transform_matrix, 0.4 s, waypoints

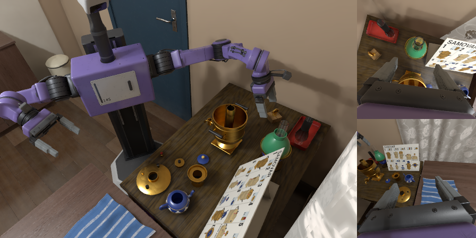R 452 -193 434, 59 64 -49, 75 -65 6, 94. L 482 566 340, 30 23 -93, 61 -79 0, 94. Base. Camera 1038 56 1024, -67 16 -73, 31 95 -7
right matrix: 0.282 0.755 0.593 0.452 0.404 -0.654 0.640 -0.193 0.870 0.060 -0.489 0.434; gripper: 0.094
left matrix: 0.734 0.609 0.299 0.482 0.566 -0.793 0.226 0.566 0.375 0.003 -0.927 0.340; gripper: 0.094
base: 0.000 0.000 0.000

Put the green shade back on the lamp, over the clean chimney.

done
